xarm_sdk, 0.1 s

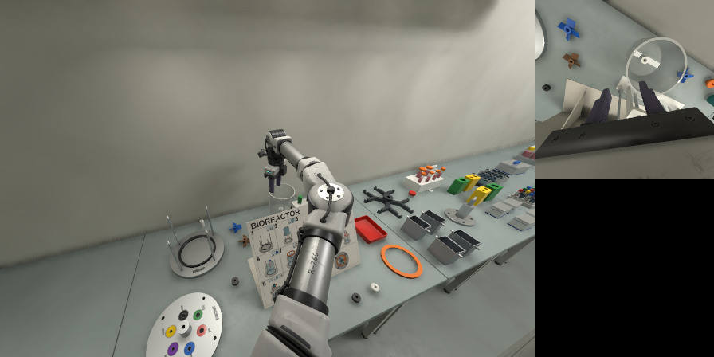R 843 -281 219, -1 0 -100, 63 -77 0, 50. Base. Camera 253 -30 695, 78 -28 -56, -34 -94 0
arm.set_servo_cartesian([843.4, -281.0, 219.3, -179.7, 0.4, 39.2])
arm.set_gripper_position(384)
base.move(0.0, 0.0, 0.0)

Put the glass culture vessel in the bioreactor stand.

arm.set_servo_cartesian([848.0, -285.0, 190.5, -179.8, 0.5, 44.3])
base.move(0.0, 0.1, 0.0)
